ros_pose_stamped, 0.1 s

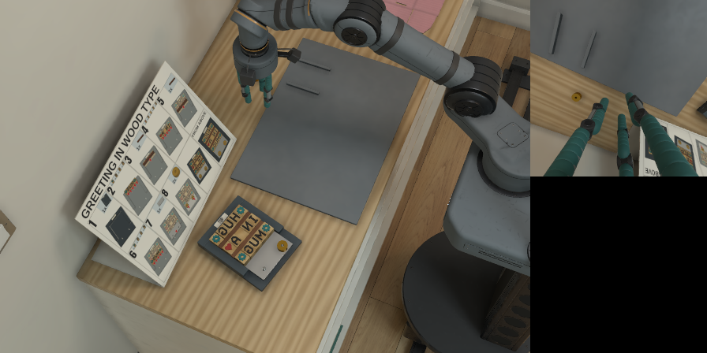R 672 -21 95, 2 0 -100, -92 38 -2, 40. Base. Camera 142 884 1644, 24 -40 -88, -91 -41 -6
pose: {position: {x: 0.6716, y: -0.0206, z: 0.0953}, orientation: {x: -0.556, y: 0.831, z: -0.005, w: 0.010}}
gripper: {position: 0.0398}
base: {forward: 0.0000, left: 0.0000, turn_left: 0.000}

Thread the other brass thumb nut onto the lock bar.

pose: {position: {x: 0.7046, y: -0.0719, z: 0.0783}, orientation: {x: -0.726, y: 0.688, z: -0.016, w: 0.010}}
